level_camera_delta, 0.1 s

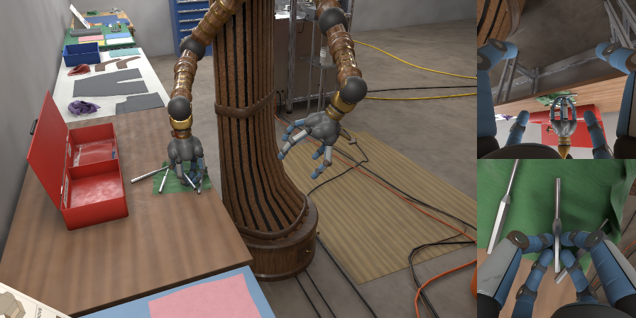R -210 728 1102, 0 100 0, 96 0 -28, 22, tips 0 -20 180, 22 1 180, 0 22 180, -21 -1 180. L 192 616 1057, -51 86 10, 45 37 -81, 160, tips 0 89 179, 90 0 179, 0 -90 179, -90 0 179. Base. Camera 1599, -2 51 86, 100 3 0

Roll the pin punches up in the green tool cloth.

R500501500500500500486t500508496i489499495m500489495r511501495 L500500500500500500499t500500500i501500499m500500500r500500499 B500500500
